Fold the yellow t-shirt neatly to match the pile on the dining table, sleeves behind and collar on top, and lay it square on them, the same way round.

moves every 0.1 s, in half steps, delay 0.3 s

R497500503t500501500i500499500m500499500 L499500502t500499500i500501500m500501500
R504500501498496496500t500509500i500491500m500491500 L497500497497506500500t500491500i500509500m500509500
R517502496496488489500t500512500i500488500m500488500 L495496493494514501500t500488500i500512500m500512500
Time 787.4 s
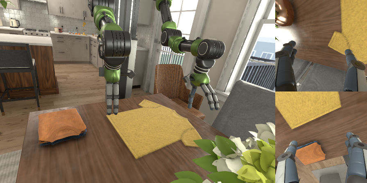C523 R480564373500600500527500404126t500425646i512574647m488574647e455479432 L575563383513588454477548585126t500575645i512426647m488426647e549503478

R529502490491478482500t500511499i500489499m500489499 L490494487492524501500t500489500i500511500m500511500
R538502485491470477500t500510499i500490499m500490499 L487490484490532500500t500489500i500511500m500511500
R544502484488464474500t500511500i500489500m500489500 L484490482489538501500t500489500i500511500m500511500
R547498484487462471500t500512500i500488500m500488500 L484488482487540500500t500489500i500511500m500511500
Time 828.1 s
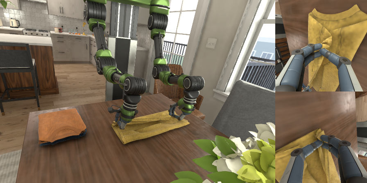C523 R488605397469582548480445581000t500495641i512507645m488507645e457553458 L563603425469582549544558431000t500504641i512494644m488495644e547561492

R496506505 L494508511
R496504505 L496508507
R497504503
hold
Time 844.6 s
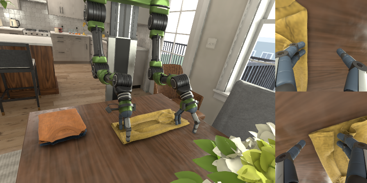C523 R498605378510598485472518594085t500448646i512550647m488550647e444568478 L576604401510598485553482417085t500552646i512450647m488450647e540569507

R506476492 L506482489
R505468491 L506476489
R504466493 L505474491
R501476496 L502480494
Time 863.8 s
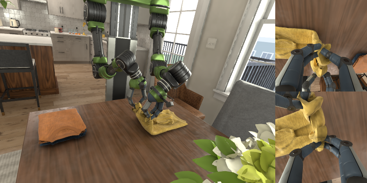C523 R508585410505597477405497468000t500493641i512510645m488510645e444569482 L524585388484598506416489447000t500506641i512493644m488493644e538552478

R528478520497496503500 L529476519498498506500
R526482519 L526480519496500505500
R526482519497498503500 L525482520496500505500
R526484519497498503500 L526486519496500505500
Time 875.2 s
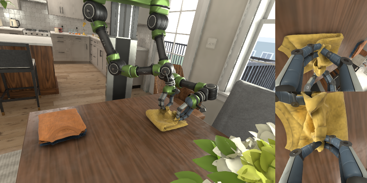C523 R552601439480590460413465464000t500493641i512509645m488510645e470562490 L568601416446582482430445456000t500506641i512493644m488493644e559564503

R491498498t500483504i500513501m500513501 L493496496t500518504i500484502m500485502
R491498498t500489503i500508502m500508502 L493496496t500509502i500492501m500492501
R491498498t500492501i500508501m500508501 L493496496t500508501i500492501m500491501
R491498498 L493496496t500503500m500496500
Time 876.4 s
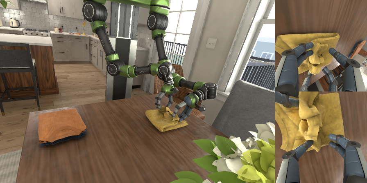C523 R549600438480590460413465464041t500470646i512528647m488529647e468563490 L565599414446582482430445456041t500530646i512472647m488472647e558564502

R491498498t500494500i500506500m500506500 L493496496t500506500i500494500m500494500
R491498498 L493496499i500495500
L493498499
hold
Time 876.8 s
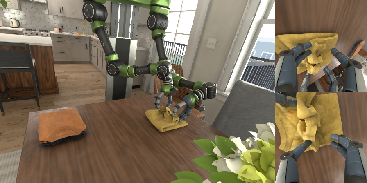C523 R548599437480590460413465464052t500465646i512534647m488534647e467563490 L564598413446582482430445456052t500535646i512467647m488466647e557564502

hold
hold
hold
hold
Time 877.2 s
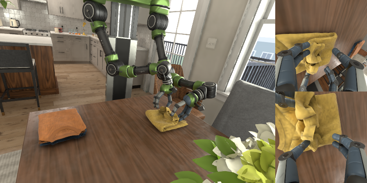C523 R547599437480590460413465464059t500461646i512537647m488538647e466563490 L564597413446582482430445456059t500539646i512462647m488463647e557564502

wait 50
R498502499506500492500t500499500i500502500m500502500 L499504502505500494500t500501500i500499500m500498500
R500502497512502482500t500497500i500503500m500503500 L496506502509500486500t500503500i500497500m500497500
R498500496518502476500 L496508502512500479500
R498500496517500473500t500497500i500503500m500503500 L495510503515500476500t500503500i500497500m500497500
R498500496519500474500 L497510503515500476500
R501500496518500476500t500498500i500503500m500503500 L496510505515500476500t500503500i500497500m500497500
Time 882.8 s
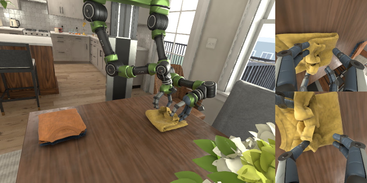C523 R547599437485592464412471463063t500459646i512539647m488540647e465564489 L564598413450585485427449454063t500540646i512461647m488461647e557564502

R504500495518500476500 L499508504515500476500m500498500
R502500494518500476500t500497500i500503500m500503500 L498508506516498474500t500503500i500497500m500497500
R501502496518500476500 L498508506516500474500
R501502496518500476500t500497500i500503500m500503500 L498508506517500473500t500503500i500497500m500497500
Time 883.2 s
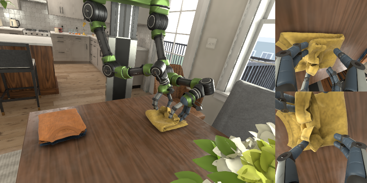C523 R548599436499597474409489461068t500457646i512542647m488542647e461566488 L564600414462592492421464450068t500543646i512458647m488458647e555564501

R503502497518500476500 L499506507519500471500
R505502497518500476500t500497500i500503500m500503500 L501506506520500470500t500503500i500497500m500497500
R507502498518500476500 L501506506520500470500
R507502498516500477500i500502500 L501506506517500473500i500498500m500498500
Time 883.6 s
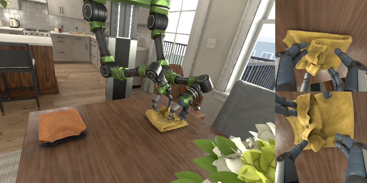C523 R549599435513598484408506461074t500454646i512545647m488545647e457567487 L564601415477597502417481448074t500546646i512455647m488455647e553564500

R506502499515500479500 L501504506515500476500
R506500502512500482500 L502502507511500480500
R507500504511500483500 L504502508507500485500
R509498505509500486500 L508502509505500491500
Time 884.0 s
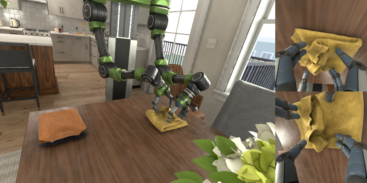C523 R550599435525597493410520462078t500452646i512547647m488547647e454567486 L565602416491599512416499446078t500548646i512453647m488453647e550563497

R512498507507500488500 L511502512502500494500
R515498510506500489500 L515500513501500496500
R518500512506500489500 L521500515501500496500
R521500515506500489500 L523500516501500496500
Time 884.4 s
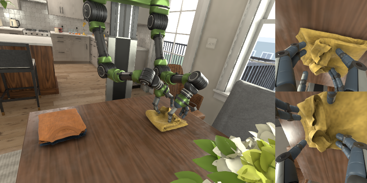C523 R552599436535594500413533464078t500452646i512547647m488547647e453568485 L566602417501599517416510447079t500549646i512453647m488453647e549563496

R522500518505500491500 L526500519501500496500
R524500518505500491500 L526500519
R524500518504500493500 L526500519
R524500518505500491500 L526502519500500497500
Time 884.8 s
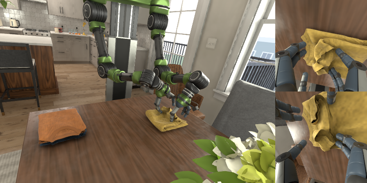C523 R555599437540592503414538465078t500452646i512547647m488547647e453568486 L569602419503598518416512447079t500549646i512453647m488453647e549564497

R523500516505500491500 L526502519
R523500516505500491500 L524502518
R523500516504500493500 L524502518498500499500
R522500518504500493500 L524504518
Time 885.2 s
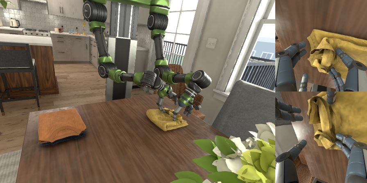C523 R560598440544589506417544467078t500452646i512547647m488547647e454568486 L575602423505598518417514447079t500549646i512453647m488453647e550564499

R515502513504500495500 L517504514498502499500
hold
hold
hold
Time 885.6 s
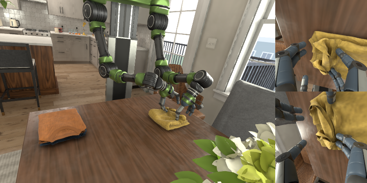C523 R564598443548587508419548468079t500452646i512547647m488547647e455567486 L579603425505598517417514447079t500549646i512453647m488453647e552565500

L497500500
hold
hold
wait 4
R493502499 L494500498
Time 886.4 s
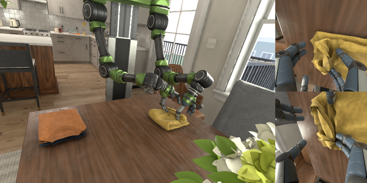C523 R565598444549587509419549468079t500452646i512548647m488547647e455567486 L580603426506598517416514447079t500549646i512453647m488453647e552565501

R488504495499500502500 L488500495
R484504492 L484502492
R484504492 L482502490
R484504492497500500500 L484502492
R485504493 L484502492
R488504493 L485502493
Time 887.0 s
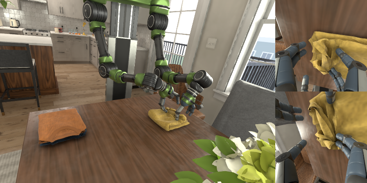C523 R563599443548587508418548468079t500452646i512548647m488547647e455567486 L578603425506598517416514447079t500549646i512453647m488453647e551565501

R488502493499500502500 L487502494
R489502494 L488502495502498501500
R488502495499500502500 L488502495
R490502497 L491502495
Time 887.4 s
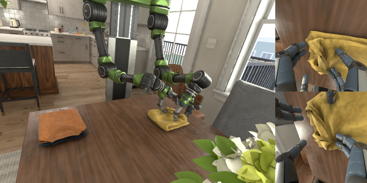C523 R561599441548587507418548467079t500452646i512548647m488547647e453568486 L576603423506598517416514447079t500549646i512453647m488453647e551565500

R491502498497502500500 L493502496
L494502498
R496502499 L496504499
R497500500498502499500 L497506500500500503500
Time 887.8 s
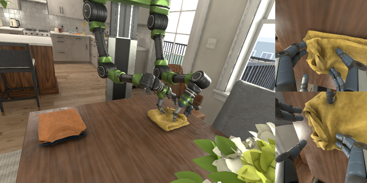C523 R560599440547588507418547467079t500452646i512548647m488547647e453568486 L574603422505598518417514447079t500549646i512453647m488453647e550564499

R497496500 L499508502499500507500
R497492500497506497500 L499508502497500510500
R497490500497508497500 L500510503496500515500
R496488502495510496500 L502512501494500516500
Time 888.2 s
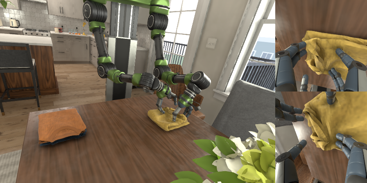C523 R559599440547588505418546468079t500452646i512548647m488547647e452568487 L574604422504598518416513447079t500549646i512453647m488453647e550564499

R497486500497510495500 L502514501496500517500
R497488500497510495500 L502512501496500515500
R497492500498508496500 L499510502497500513500
R499496502497506497500
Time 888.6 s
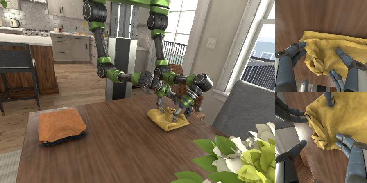C523 R559598440549587502417547470079t500452646i512548647m488547647e451569488 L574605422497599516416506447079t500549646i512453647m488453647e552564499

R499498502
hold
Lt500501499
hold
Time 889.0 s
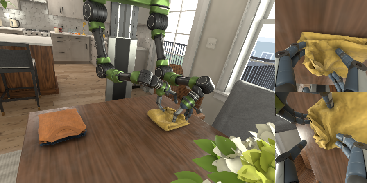C523 R559596440551586498417548473079t500452646i512548647m488547647e449570490 L574607422489598514416499446079t500549646i512453647m488453647e553564499

hold
R499500502508504494500t500501500i500499500m500499500
R500498500516508490500t500506500i500495500m500496500
R501498498521512487500t500502500i500498500m500499500
R501498498523512485500t500509499i500493499m500493499
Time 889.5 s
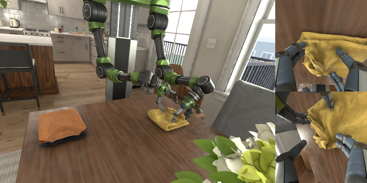C523 R559596440551586498417549474078t500452646i512547647m488547647e449570490 L574607422489598514416498446080t500549645i512453647m488453647e553564499

R503500500521512487500t500502500i500498500m500499500
R503500503519510487500t500500499i500499500m500499500
R507500504516510490500t500497500 Lt500500501
R508502506515508491500t500499500i500499500m500498500
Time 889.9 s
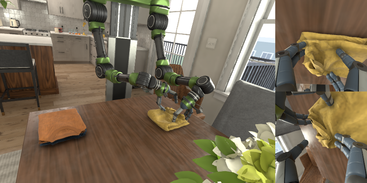C523 R560595440557582504419557485067t500458646i512542646m488543647e448570490 L574607422489598514416498446080t500549645i512453647m488453647e553564499

R511502506514508493500t500501500
R509504508514506493500t500503500i500497500m500497500
R511504509512506495500t500505500i500496500m500497500
R514504511511506496500t500502500i500497500
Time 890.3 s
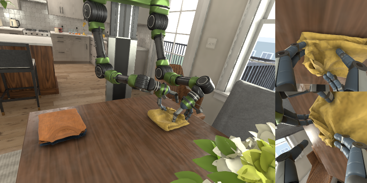C523 R561595440562578509422563496069t500456645i512542647m488543647e447571491 L574607422489598514416498446080t500549646i512453647m488453647e553564499

R515506513510504498500t500505500i500496500m500496500
R517506514507504498500t500499500i500499500m500499500
R518506512t500499500i500501500
R518504512503502500500i500501500
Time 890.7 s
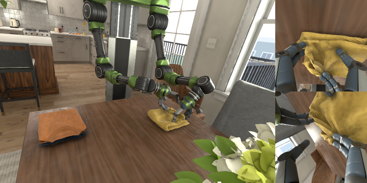C523 R563596442565575512424565503062t500460645i512539647m488540647e447571491 L574607422489598514416498446079t500549646i512453647m488453647e553564499

R520506514 Lt500500499
R520506514501502498500
R520508514
R517506514
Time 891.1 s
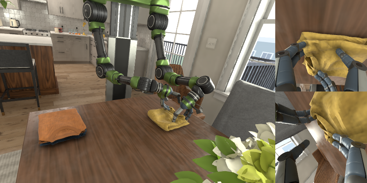C523 R567596444565575513424565506061t500460645i512539647m488539647e449570491 L574607422489598514416498446079t500549646i512453647m488453647e553564499

R517506514
R517506514
R518506512
R517506511
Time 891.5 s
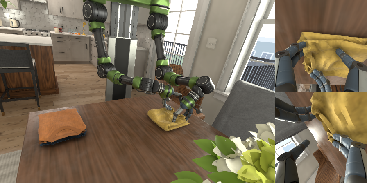C523 R570597446566574513425565507062t500460645i512539647m488539647e450570491 L574607422489598514416498446079t500549645i512453647m488453647e553564499

R515506513502500501500
R515508513
R514506511
R514506511
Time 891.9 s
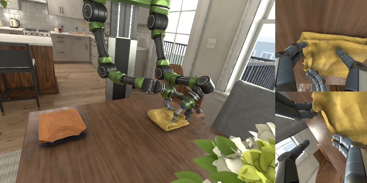C523 R573598448566574513425565507062t500460645i512539647m488539647e452569491 L574607422489598514416498446079t500549645i512453647m488453647e553564499

R514504511
R512506510
R508504506
hold
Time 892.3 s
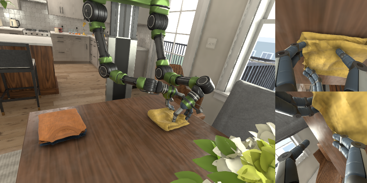C523 R576599450565575514424565507062t500460645i512539647m488539647e454569491 L574607422489598514416498446079t500549645i512453647m488453647e553564499

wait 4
R499498502 L503498503t500504501i500496500m500496500
R499494502 L508496506498500499500
R497492503 L509494508t500506500i500494500m500494500
R497490503 L508492509498500499500
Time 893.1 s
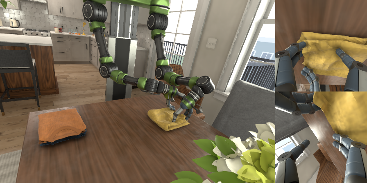C523 R578599451565575514424565507062t500460645i512539647m488539647e455569491 L574607422489598514416498446079t500549645i512453647m488453647e553564499

R497490503 L506490508498500499500t500504500i500496500m500496500
R497490503 L505488504t500502500
R494488501498500499500 L502486501500500497500
R491486498 L498482499
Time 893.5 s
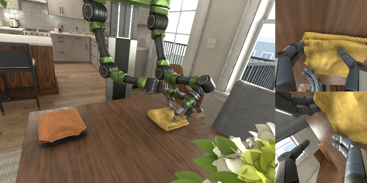C523 R578598451565575514424565507062t500460645i512539647m488539647e454569491 L575606423489599513416498447090t500555645i512447647m488447647e554564500

R485482496498498499500 L496476499501502493500
R481482495498498499500 L494472498502502491500
R476480491497496500500 L492470494503504490500
R473482488496496499500 L491470492506504489500
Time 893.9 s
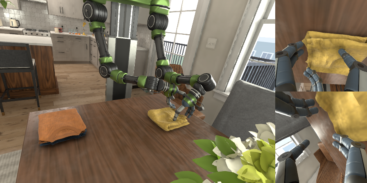C523 R577596451565575513424565507062t500460645i512539647m488539647e454569491 L576604423490599513416499446094t500556646i512445647m488445647e554564500

R469484487496496499500 L490472490506504489500
R467490486496496499500 L491478492506504489500t500499500
R466492485496496499500 L488482490505504488500
R464494484496494499500t500501500i500499500m500499500 L485486490506504487500t500498500i500502500m500502500
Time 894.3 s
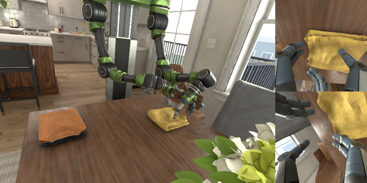C523 R574593450565575513424565505062t500460645i512539647m488539647e452569491 L576599423495599514415503448094t500556646i512445647m488445647e553563498

R458496481496494499500 L480488486506502487500t500496500m500503500
R454498477496494499500 L477490484507502485500
R448500475497494497500t500504500i500497500m500497500 L474492481507504485500t500494500i500503500m500504500
R445500473497492497500t500502500i500498500m500498500 L470492480509504486500t500487500i500510500m500510500
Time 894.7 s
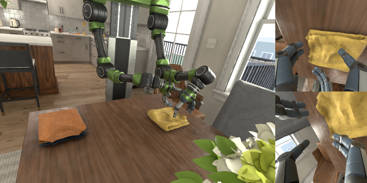C523 R569591447565575513425566502062t500460645i512539647m488539647e449570492 L574595421502598517414510450094t500556645i512445647m488445647e552562495

R443500471498492499500t500505499i500496499m500496499 L467494478509504486500t500498500i500504500m500504500
R442502470497492500500t500501500i500499500m500499500 L465494476508504484500t500494500i500504500m500505500
R442500470496492499500t500504500i500497500m500497500 L463494475508504484500t500502500i500502500m500501500
R442502470496492499500t500500501i500500501m500499500 L462494477508504484500t500498500i500503500m500504500
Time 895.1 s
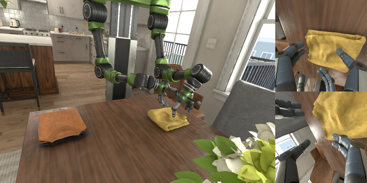C523 R560590443566574514426567497057t500463645i512537647m488537647e446571492 L570593418511597522414521453080t500548646i512450647m488451647e550561492

R445502473496492499500t500504500i500497500m500497500 L463494475510504485500t500498500i500501500m500501500
R446502474497492500500t500501500i500499500m500499500 L462496477510504485500t500491500i500505500m500506500
R452502476498494499500t500500499 L465498476509504486500t500497500m500504500
R455502479498494499500t500501500i500499500 L467498478507504485500t500497500i500505500m500505500
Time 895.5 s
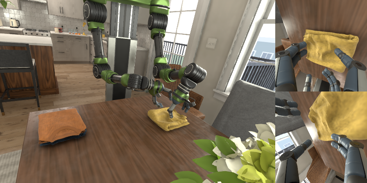C523 R551590438565574515426567492051t500466645i512534647m488534647e442572491 L565592414521594527416531456074t500545646i512454647m488455647e546558487

R460504480497494497500t500500501m500499500 L468500479509504486500t500499500i500501500m500501500
R463506482496494499500t500500501m500499500 L467502480509504486500t500492499i500504499m500505499
R464510484497494500500t500503500i500497500m500497500 L467506480509504486500t500497500i500503500m500503500
R464512484498494499500t500502500i500498500 L465508479509504486500t500497500i500505500m500505500
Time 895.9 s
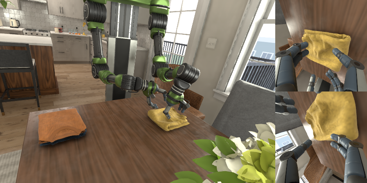C523 R542590433565574517427567488049t500467645i512533647m488533647e440572490 L559591410529590532418540460064t500540646i512459647m488460647e542555482

R466514485498494499500t500505499i500497500m500497500 L467510478510506485500i500505500m500504500
R467516483498494499500t500501500i500499500m500499500 L468512479511506486500t500497500i500505500m500505500
R470516486500494500500i500499500m500499500 L468514479511506486500t500497500i500505500m500504500
R472518487500494500500i500499500m500499500 L470516480510504488500t500494499i500504499m500504499
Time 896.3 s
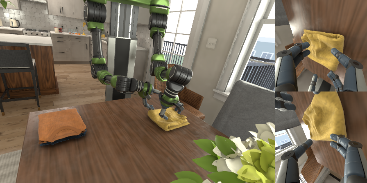C523 R536591430565574518428568485045t500469646i512531647m488531647e439572489 L554592406537586536421549464056t500536645i512462647m488464647e538552478

R475520490498494499500 L473518483507504488500t500497500i500503500m500503500
R479520491 L477518487506504489500t500495499i500504499m500504499
R484520492498496499500 L480518489506502492500t500490498i500509499m500508499
R488518495 L487518494505502494500t500499500i500501500m500501500
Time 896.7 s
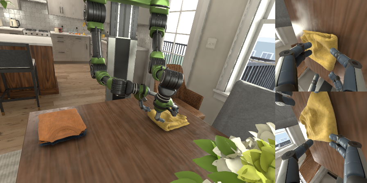C523 R531594428565573520429568482043t500470646i512530647m488530647e438572488 L549594402545580540424558470047t500532645i512468646m488469646e534547472

R491518498497498500500 L490518497t500504501i500499501
R496520499497498500500 L494518498m500497501
R497520500 L496518499500500497500t500503501
R497520500 L497520500
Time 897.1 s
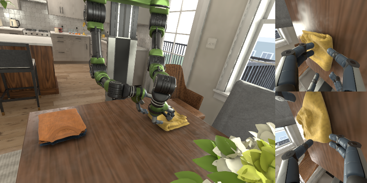C523 R528597426565573521430568480042t500470646i512529647m488529647e438572487 L546597400550575543427563474033t500524644i512474646m488474646e531543468

R499522502498498499500 L497522500501500498500
R499522502 L500522500
L500514500
hold
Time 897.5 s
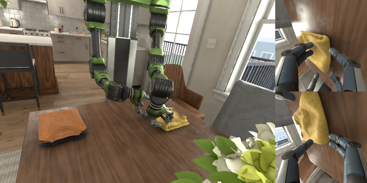C523 R527600426565573521430568478042t500470646i512529647m488529647e438572487 L545600400551574543428564475042t500530646i512471647m488471646e530542467

hold
hold
hold
R503508503 L499508504
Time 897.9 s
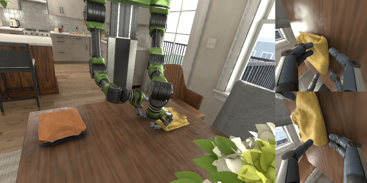C523 R527603426565573521431568477042t500470646i512529647m488529647e438571486 L545602400551574543428565475042t500530646i512471647m488471646e530541466

R505512504 L501514508
R508516506 L501518511
R508514506 L504516511
R508514506 L504514511
R508512506 L505512509
